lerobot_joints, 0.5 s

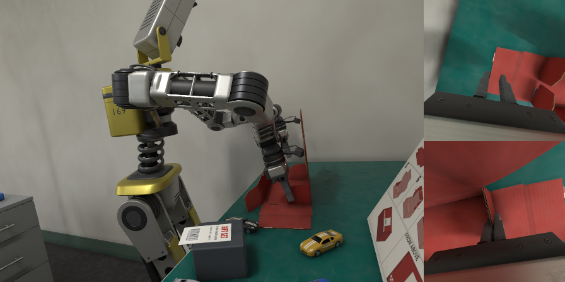R joints 82 11 -119 94 60 -64 104, 430 -25 30, 28 -4 -96, -14 -99 0, 2. L joints 24 51 -25 95 53 -83 11, 469 362 76, 23 -4 -97, -14 -99 1, 22. Torso joints 452. Base. Camera 365 -880 379, -19 97 -16, 98 17 -13
{"right_j1.pos": 81.7, "right_j2.pos": 11.5, "right_j3.pos": -118.6, "right_j4.pos": 93.6, "right_j5.pos": 60.1, "right_j6.pos": -63.6, "right_j7.pos": 104.2, "right_grip.pos": 2, "left_j1.pos": 24.0, "left_j2.pos": 51.3, "left_j3.pos": -24.9, "left_j4.pos": 94.6, "left_j5.pos": 53.2, "left_j6.pos": -83.2, "left_j7.pos": 11.1, "left_grip.pos": 20, "t1.pos": 451.5, "forward.pos": 0.0, "left.pos": 0.0, "turn_left.pos": 0.0}

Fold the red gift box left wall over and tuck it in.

{"right_j1.pos": 80.9, "right_j2.pos": 11.3, "right_j3.pos": -118.9, "right_j4.pos": 91.9, "right_j5.pos": 60.5, "right_j6.pos": -62.6, "right_j7.pos": 102.8, "right_grip.pos": 3, "left_j1.pos": 22.6, "left_j2.pos": 49.0, "left_j3.pos": -26.4, "left_j4.pos": 85.7, "left_j5.pos": 51.7, "left_j6.pos": -76.7, "left_j7.pos": 5.6, "left_grip.pos": 6, "t1.pos": 451.0, "forward.pos": 0.0, "left.pos": 0.0, "turn_left.pos": 0.0}
